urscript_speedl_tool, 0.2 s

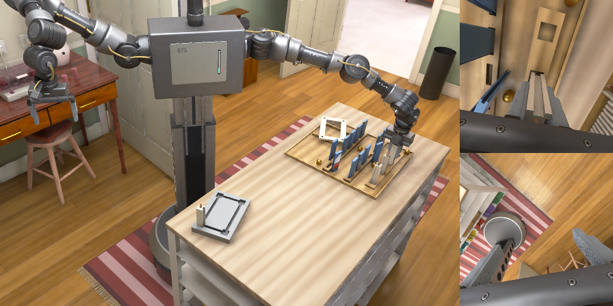R -546 746 1138, 0 100 0, -98 0 -21, 110. L 745 1066 1420, 0 100 0, 76 0 -65, 24. Base. Camera 1141, 2 61 79, 100 -3 0

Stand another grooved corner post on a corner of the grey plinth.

speedl(in_tool([0.000, 0.000, 0.000, 0.00, 0.00, 0.00]), a=5) # right
rq_move(0) # right
speedl(in_tool([-0.044, -0.027, -0.207, 0.00, 0.00, 0.00]), a=5) # left
rq_move(253) # left
set_base([0.000, 0.000, 0.00])
